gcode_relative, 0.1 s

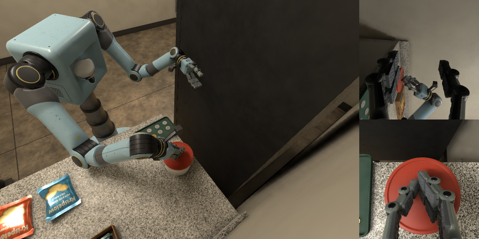R 621 -288 1003, 45 44 -78, 73 -69 3, 0. L 647 72 1085, 66 -75 -8, 7 -5 100, 60. Camera 658 -615 1633, -9 61 -79, 98 19 4

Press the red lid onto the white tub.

T1 G91 G1 X0.0 Y-0.1 Z0.0 A0.2 B0.1 C0.0 S0.3
T2 G91 G1 X0.0 Y-0.1 Z0.0
